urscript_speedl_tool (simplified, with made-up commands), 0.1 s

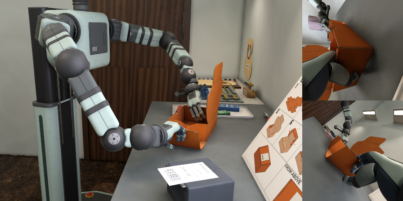R 76 356 866, 38 78 50, 44 -63 64, 35, tips 13 22 105, 18 88 104, 4 51 104, -11 56 102. L 207 370 1153, 46 87 -15, 30 0 95, 3, tips 12 -31 102, 20 -46 103, 4 -48 103, -10 -50 101. Base. Camera 390, 0 25 97, 100 -1 0

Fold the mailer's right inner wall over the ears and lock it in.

right: speedl(in_tool([0.030, 0.178, 0.044, 0.41, -0.07, -0.32]), a=5)
right: rq_move(226)
right: set_thumb([0.000, 0.017, -0.007])
right: set_index([0.001, -0.033, 0.005])
right: set_middle([0.000, 0.000, 0.000])
right: set_ring([0.000, 0.000, 0.000])
left: speedl(in_tool([0.000, 0.000, 0.000, 0.00, 0.00, 0.00]), a=5)
left: rq_move(253)
left: set_thumb([0.000, 0.000, 0.000])
left: set_index([0.000, 0.000, 0.000])
left: set_middle([0.000, 0.000, 0.000])
left: set_ring([0.000, 0.000, 0.000])
set_base([0.000, 0.000, 0.00])
